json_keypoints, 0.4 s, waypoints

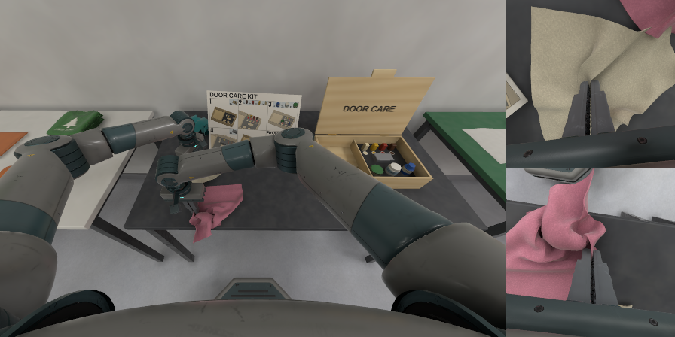R 432 227 30, 2 0 -100, 1 100 0, 2. L 654 258 14, -1 0 -100, -91 42 1, 4. Base. Head 0 52. Camera 127 1 682, 62 0 -79, 0 -100 0
{"right": {"points": [429.2, 227.3, 150.0, 432.0, 216.2, 30.0, 432.2, 238.7, 30.0]}, "left": {"points": [654.8, 257.4, 133.9, 643.2, 262.6, 14.0, 664.6, 252.7, 13.8]}, "base": [0.0, 0.0, 0.000], "head": [0.000, 0.906]}

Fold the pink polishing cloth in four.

{"right": {"points": [413.9, 228.1, 150.5, 412.8, 217.9, 30.5, 412.9, 237.9, 30.5]}, "left": {"points": [655.3, 258.7, 112.6, 643.8, 264.3, -7.4, 666.7, 253.6, -7.4]}, "base": [-0.1, 0.0, 0.000]}
